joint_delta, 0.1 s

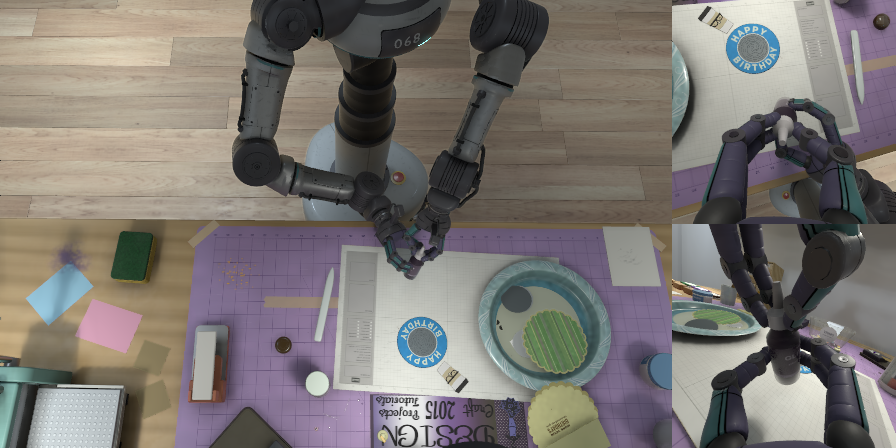R joints 33 37 102 94 -66 62 4, 421 -133 71, 99 5 10, 1 -93 37, 16, tips 0 -13 95, 8 14 97, -8 14 96. L joints 112 -22 31 65 -32 -18 100, 415 -120 103, 35 -39 -85, -71 -71 4, 7, tips 0 11 95, 8 -8 97, -8 -8 97. Torso joints 287. Camera 580 -367 979, -30 15 -94, 45 90 0

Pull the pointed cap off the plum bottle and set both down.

R500500500499500500501485t500530478i500471484m500472483 L514505503516502503501493t500470475i500526483m500525483
